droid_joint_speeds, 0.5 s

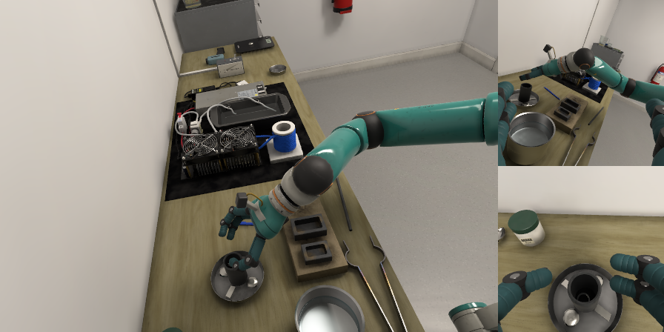R joints 79 55 -34 101 -144 70 -44, 715 -189 126, 79 11 -61, 13 -99 -1, 53, tips 0 -36 135, 12 35 136, -12 35 136. L joints 48 50 12 138 -86 53 -82, 431 86 290, 35 -93 -7, -89 -35 28, 126, tips 0 75 145, 12 -74 147, -12 -74 147. Torso joints 345. Camera 634 176 663, 1 -75 -66, -98 11 -15

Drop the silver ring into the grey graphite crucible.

[0.14, 0.13, 0.17, 0.25, 0.21, 0.34, 0.01, 0.53, 0.000, 0.000, 0.000, 0.000, 0.000, 0.000, 0.000, 0.000, 0.000, -0.01, 0.00, 0.00, 0.00, 0.00, 0.00, -0.01, 0.00, 0.000, 0.000, 0.000, 0.000, 0.000, 0.000, 0.000, 0.000, 0.000, 0.002]
